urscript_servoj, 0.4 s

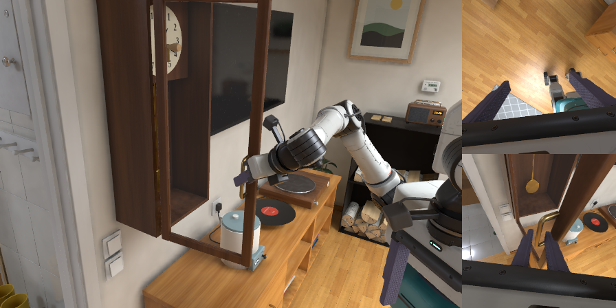R joints 142 8 -126 73 -82 112 -69, 521 -249 1303, 23 -76 -61, -96 -29 0, 25. L joints 158 33 -130 83 -40 103 -144, 406 241 1284, 0 0 -100, 0 -100 0, 128. Torso joints 392. Camera 776 512 1681, -26 -90 -36, -96 26 4
servoj([2.4852, 0.1335, -2.1951, 1.2762, -1.4225, 1.9553, -1.2036]) # right
rq_move(206) # right
servoj([2.7508, 0.5811, -2.2771, 1.4521, -0.6898, 1.8024, -2.5208]) # left
rq_move(0) # left
set_torso([0.392])

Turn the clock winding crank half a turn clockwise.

servoj([2.5041, 0.1406, -2.1700, 1.3241, -1.4339, 1.9331, -1.2150]) # right
